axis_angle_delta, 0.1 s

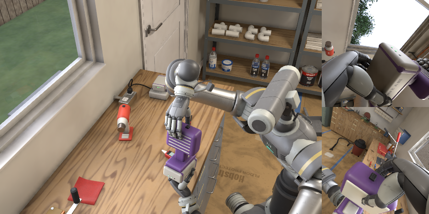R 580 -39 430, -1 22 -98, 81 58 12, 43, tips 14 9 105, 18 65 105, 4 65 106, -10 65 102, -22 64 91. L 580 -41 269, -42 -25 87, -56 83 -3, 70, tips 13 4 105, 18 -79 105, 3 -79 106, -11 -79 102, -23 -70 91. Camera 954 702 1179, -30 -73 -61, -92 39 -3

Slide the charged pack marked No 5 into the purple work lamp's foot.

right position: -0.1 0.0 0.2; rotation: 0.27 -0.95 0.14 0.2; gripper: 2.9; thumb: 0.3 4.8 -2.0; index: -0.1 -2.6 -0.8; middle: 0.0 -1.6 -0.5; ring: 0.0 -0.6 -0.1; little: 0.0 -0.2 0.0
left position: -0.1 0.0 0.1; rotation: 0.68 -0.71 -0.17 0.1; gripper: 7.1; thumb: -0.1 0.0 0.0; index: 0.0 0.0 0.0; middle: 0.1 0.0 0.0; ring: 0.0 -0.1 0.0; little: 0.0 0.0 0.0
